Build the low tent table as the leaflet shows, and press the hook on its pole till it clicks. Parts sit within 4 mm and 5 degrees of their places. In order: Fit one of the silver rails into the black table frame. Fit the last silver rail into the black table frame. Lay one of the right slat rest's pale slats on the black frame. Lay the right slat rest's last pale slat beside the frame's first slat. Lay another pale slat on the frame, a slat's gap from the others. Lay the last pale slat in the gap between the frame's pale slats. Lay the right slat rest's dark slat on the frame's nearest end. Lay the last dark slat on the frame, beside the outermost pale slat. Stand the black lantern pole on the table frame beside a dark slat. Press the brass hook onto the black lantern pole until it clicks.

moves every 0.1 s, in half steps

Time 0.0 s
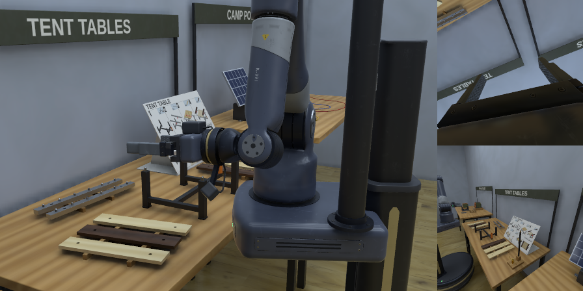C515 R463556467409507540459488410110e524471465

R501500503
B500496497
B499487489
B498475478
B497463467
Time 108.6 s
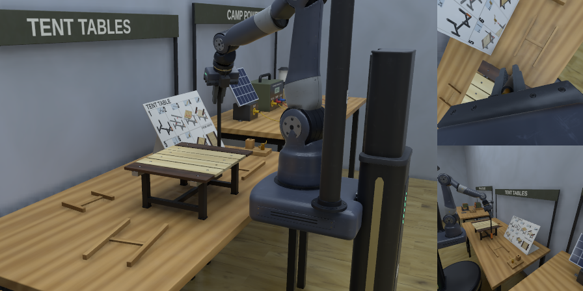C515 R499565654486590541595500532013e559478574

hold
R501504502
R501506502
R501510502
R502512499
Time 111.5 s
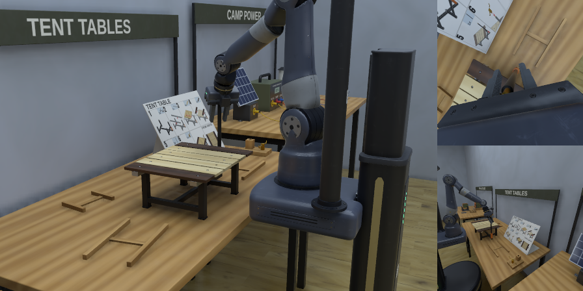C515 R499582654486590541595500532038e553479581

hold
R505466486
R511430470
R515408459
R519404464500502500500
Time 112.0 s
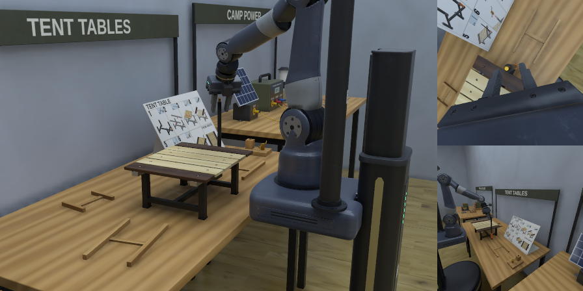C515 R501570649486590541595501532038e561478571

R531408488502508499500
R544426520502514499500
R551468560500518500500
R550508587500520500500
R547534599502520499500
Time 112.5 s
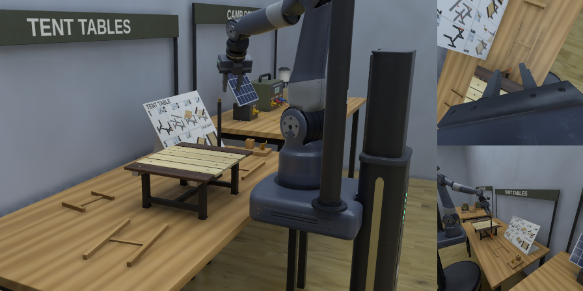C515 R512556657491590543598500520038e564478567

R543544597503518500500
R542552596503520500500
R539554595504520499495
R539558595504520499500
R537558592504522499500
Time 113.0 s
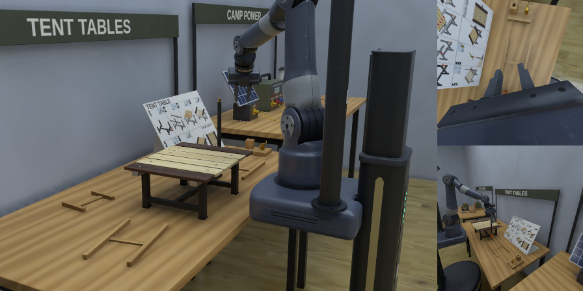C515 R524569684499589546600500502033e554480588

R536560590504522499500
R534562591504520499500
R536564590504520499500
R534566589504520499500
R533568587504520499500
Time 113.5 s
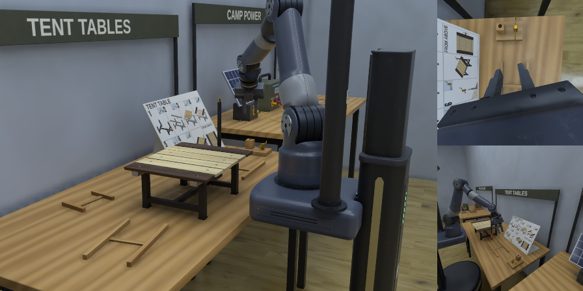C515 R533586708509588547598500482033e549489613

R533570583504520499500
R533574583503520500500
R530576579503520500500
R531578577503518498500
R529580571503516498500
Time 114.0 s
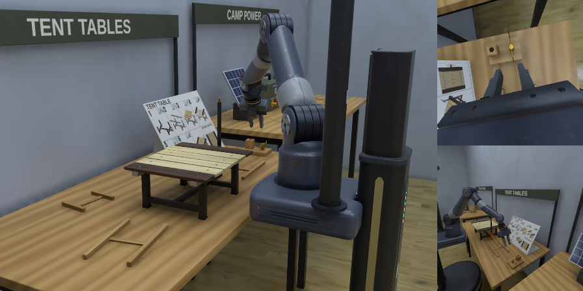C515 R542605730518587546593500464033e547506636

R526578560503514498500
R522570548503512500500
R512542526503508500500
R503514508
hold
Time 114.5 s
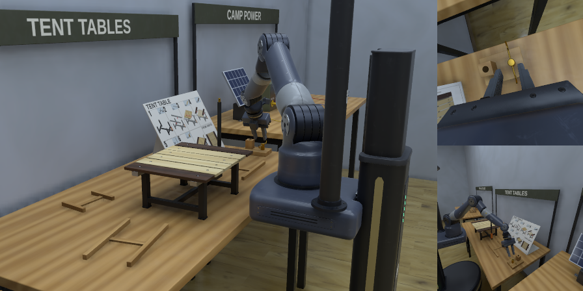C515 R547619741522586546590500456033e547520647

hold
hold
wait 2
R499496496
hold
hold
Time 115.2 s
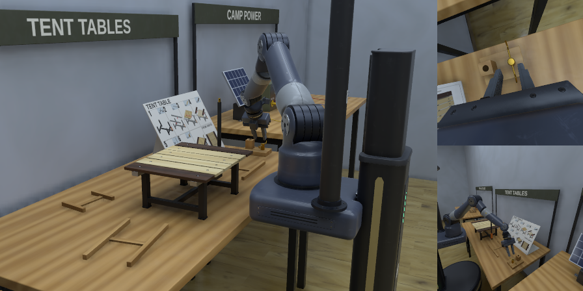C515 R547619740522586546590500456033e547519646

R500498500
hold
R504508502
R509524506503498500500
R512538513504496499500
R514546519
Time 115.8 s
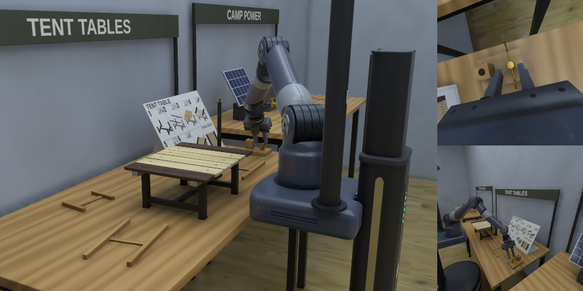C515 R549625743522585548591500458033e547523649

R512540521
R509528516
R503512508
R501504502
hold
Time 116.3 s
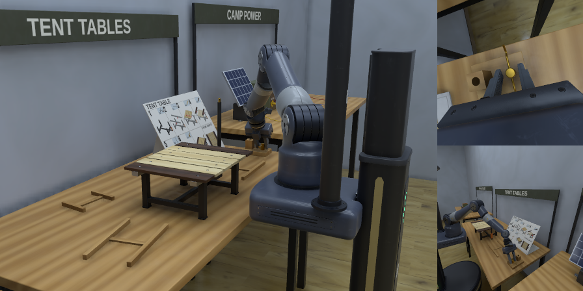C515 R550631746522585548591501458033e548529652

R502498499500500500474
hold
hold
hold
R499498498
hold
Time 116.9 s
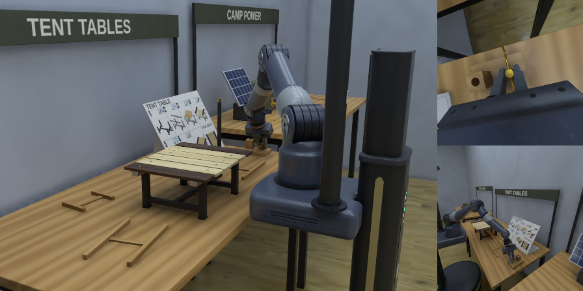C515 R550631746522585548591500458017e548529652

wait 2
R496464495501496502500
R493430487501490502500
R485410466500480500500
R475414444499472498500
R466414429498466501500
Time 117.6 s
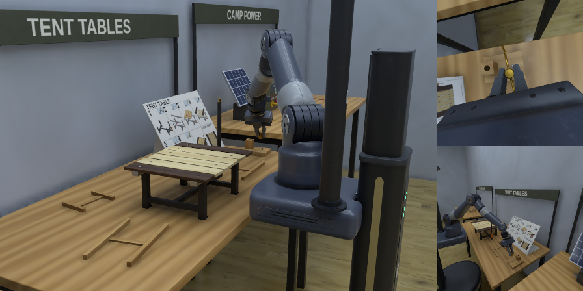C515 R547614740515585551596500471017e549514643

R463422421498462501500
R461428419498460501500
R461432419498462501500
R463434421498462501500
R461436419498460501500
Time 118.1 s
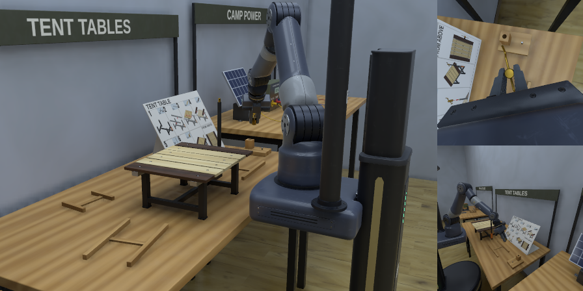C515 R537595718497585552600500506017e551494622

R461440419498460501500
R461442419498460501500
R461442419498460501500
R461442419500460500500
R460442418500460500500
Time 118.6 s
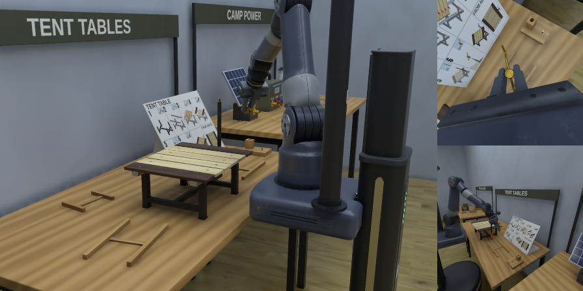C515 R527579697478585548591500541017e555483600

R459444416498460501500
R461444415498460501500
R461444415498462501500
R459444409497462500500
R458446407497460500500
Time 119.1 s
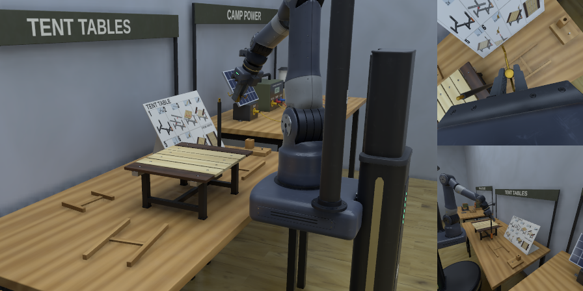C515 R517566675465585538573500568017e559478579

R459448406498460501500
R459454406498464501500
R463474415498468501500
R470492431500474500500
R482500461499486498500
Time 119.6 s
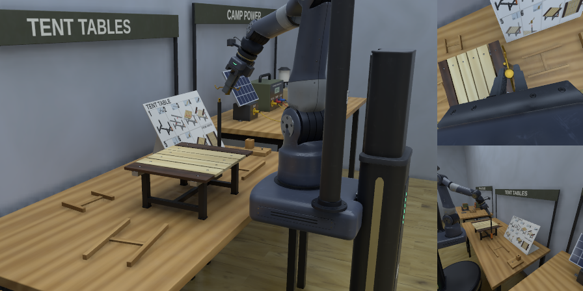C515 R506556650454586524546499589017e565479563

hold
R500500500498500501500
hold
hold
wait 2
R500500503
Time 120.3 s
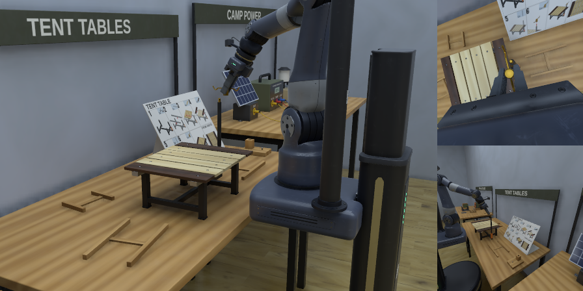C515 R505556648454586523544500590017e565479562

hold
hold
hold
R481504514503500500500
R462510525
R470512519
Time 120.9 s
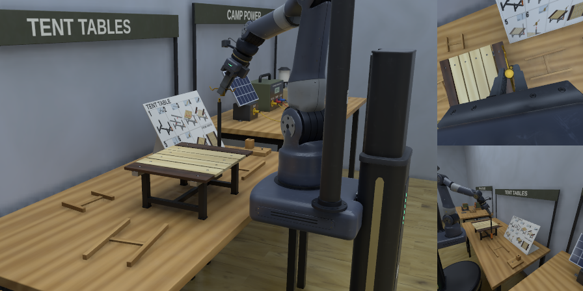C515 R502556650454586523544499590017e564478567

R490510507
R500510500501500502500
R502516499
R502512499
hold
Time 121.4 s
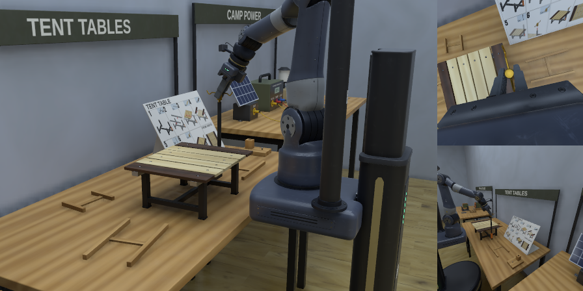C515 R499560652453585524544499590017e563478569

hold
R500506500
R500514500
R500516500
R500514500
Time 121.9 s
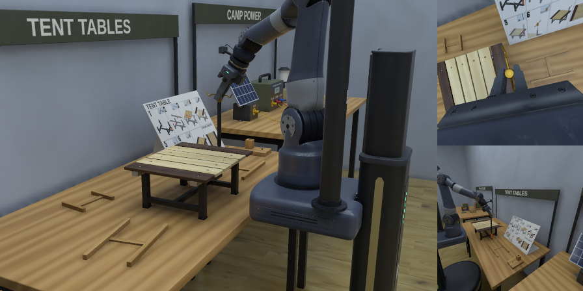C515 R499562652453585524544499590017e562478570

R500520500
R499524498
R499526498
R499522498
R502516499
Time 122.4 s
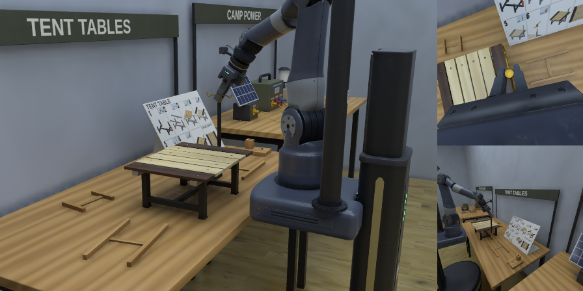C515 R499562652452584525544498590017e562478570

R502506499
R502496499
R502486499
R502484499
hold
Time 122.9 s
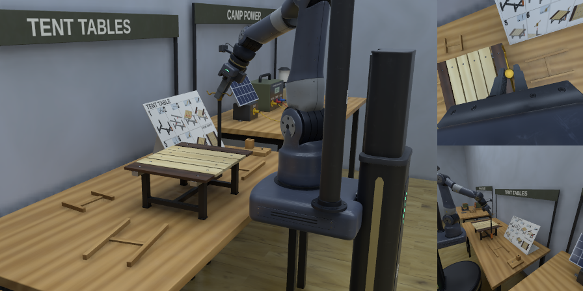C515 R500560652453585524544499590017e563478569

hold
hold
R500504500
R500510500
R500512500
R500508500
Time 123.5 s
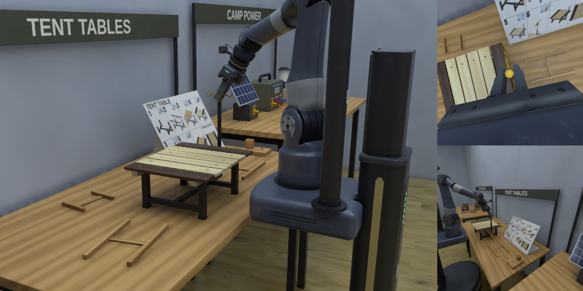C515 R500562652453585524544499590017e562478570

hold
hold
R500502500500500500519
hold
hold
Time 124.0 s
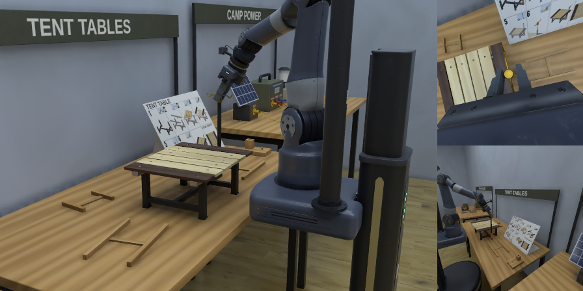C515 R499563652453585524544499590030e562478570

hold
hold
hold
R509486496
R523460491
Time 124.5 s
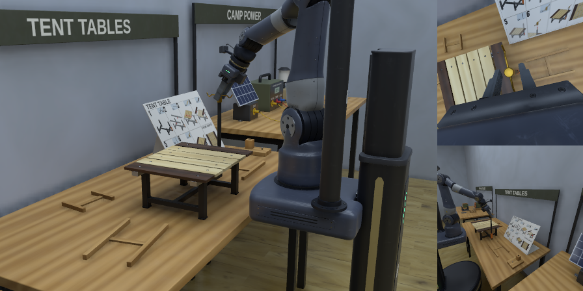C515 R501560651453585524544499590036e563478569

R535436484500500500539
R542420480
R544418478
R539426482
R528450487
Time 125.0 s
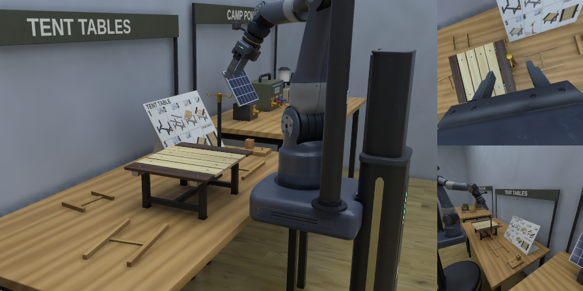C515 R512540645453585524544499590070e568480554

R512478496
hold
hold
hold
R500500500
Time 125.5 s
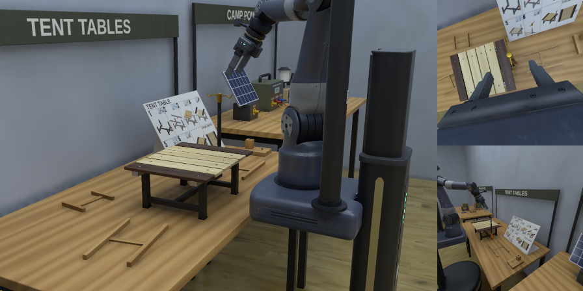C515 R512539645454585524544499590075e568480553

hold
hold
hold
hold
hold
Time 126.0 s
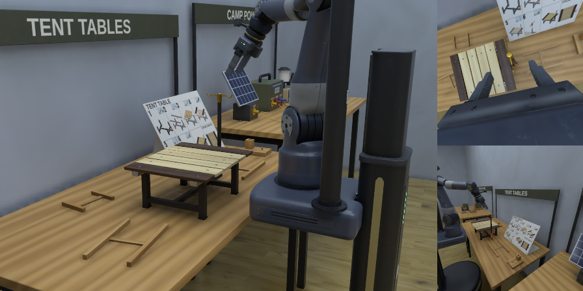C515 R512539645454585524544499590075e568480553

done
